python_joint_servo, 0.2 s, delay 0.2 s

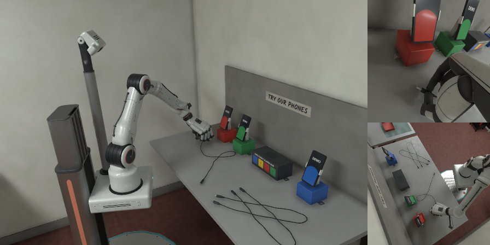R joints -56 28 102 -65 57 107, 507 445 815, 7 17 -98, 87 -48 -2, 0, tips 24 53 154, 26 77 156, 10 64 90, -14 60 80, -31 59 72. Torso joints 419. Base. Camera 348 -1333 1697, 2 92 -38, 100 -5 -7
arm.servo_j([-0.977, 0.483, 1.783, -1.130, 0.991, 1.867])
arm.gripper.move(0.000)
arm.move_thumb(0.024, 0.053, 0.154)
arm.move_index(0.026, 0.077, 0.156)
arm.move_middle(0.010, 0.064, 0.090)
arm.move_ring(-0.014, 0.060, 0.080)
arm.move_little(-0.031, 0.059, 0.072)
torso.move(0.419)
base.move(0.000, 0.000, 0.000)

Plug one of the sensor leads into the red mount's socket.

arm.servo_j([-0.998, 0.533, 1.674, -1.141, 1.260, 2.067])
arm.move_thumb(0.027, 0.072, 0.144)
arm.move_index(0.030, 0.058, 0.145)
arm.move_ring(-0.014, 0.062, 0.079)
arm.move_little(-0.030, 0.059, 0.072)
